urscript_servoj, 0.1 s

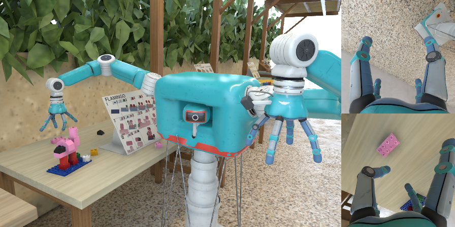R joints 101 107 -117 88 110 -71 -101, 361 -635 100, 0 1 -100, -6 100 1, 48, tips 0 -31 123, 96 0 108, 0 31 123, -92 0 112. L joints 65 87 -29 103 -76 115 -53, 403 431 273, 0 0 -100, 0 -100 0, 126, tips 0 73 123, 73 0 123, 0 -73 123, -73 0 123. Torso joints 323. Base. Camera 974 574 482, -76 -61 -24, -63 78 1
servoj([1.7630, 1.8724, -2.0499, 1.5373, 1.9141, -1.2317, -1.7628]) # right
rq_move(158) # right
set_thumb([0.000, -0.031, 0.123]) # right
set_index([0.096, 0.000, 0.108]) # right
set_middle([0.000, 0.031, 0.123]) # right
set_ring([-0.092, 0.000, 0.112]) # right
servoj([1.1375, 1.5262, -0.5028, 1.8031, -1.3234, 2.0106, -0.9299]) # left
rq_move(0) # left
set_thumb([0.000, 0.073, 0.123]) # left
set_index([0.073, 0.000, 0.123]) # left
set_middle([0.000, -0.073, 0.123]) # left
set_ring([-0.073, 0.000, 0.123]) # left
set_torso([0.323])
set_base([0.000, 0.000, 0.0000])

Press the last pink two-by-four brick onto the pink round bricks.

servoj([1.6773, 1.8467, -2.0786, 1.4167, 1.9848, -1.1595, -1.8643]) # right
rq_move(159) # right
set_middle([0.000, 0.030, 0.123]) # right
set_ring([-0.096, 0.000, 0.108]) # right
set_base([0.000, 0.000, -0.0001])
